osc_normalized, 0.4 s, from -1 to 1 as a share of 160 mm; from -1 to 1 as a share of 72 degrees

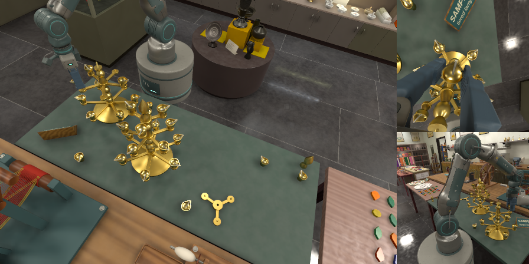R 516 -69 220, -1 -2 -100, -42 -91 2, 36. Base. Camera 874 710 878, -53 -26 -81, -54 84 9

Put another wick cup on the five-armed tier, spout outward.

[-0.009, 0.016, -0.046, 0.002, 0.007, -0.007, 0.27, 0.000, 0.000, 0.000]
